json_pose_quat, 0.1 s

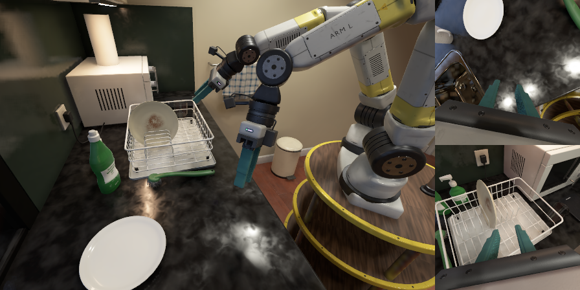R 754 160 236, 69 14 -71, 40 -89 22, 35. L 426 467 180, 3 36 -93, -6 -93 -36, 36. Camera 318 832 523, 38 -75 -55, -89 -46 3
{"right": {"position": [0.754, 0.160, 0.236], "rotation": [0.022, 0.895, 0.232, 0.381], "gripper": 0.035}, "left": {"position": [0.426, 0.467, 0.180], "rotation": [0.182, -0.983, 0.032, -0.010], "gripper": 0.036}}

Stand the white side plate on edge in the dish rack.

{"right": {"position": [0.725, 0.119, 0.241], "rotation": [0.024, 0.909, 0.218, 0.354]}, "left": {"position": [0.478, 0.483, 0.162], "rotation": [0.251, -0.967, 0.043, -0.020]}}
